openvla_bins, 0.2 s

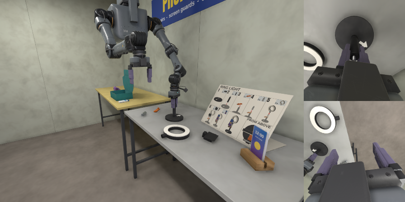R -59 -108 738, 3 97 25, -87 15 -47, 94. L 174 39 1071, 3 97 26, 64 -21 74, 24. Base. Camera 417, -3 -97 -25

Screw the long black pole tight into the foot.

128 128 128 128 128 128 255 128 128 128 129 212 150 0 128 128 128
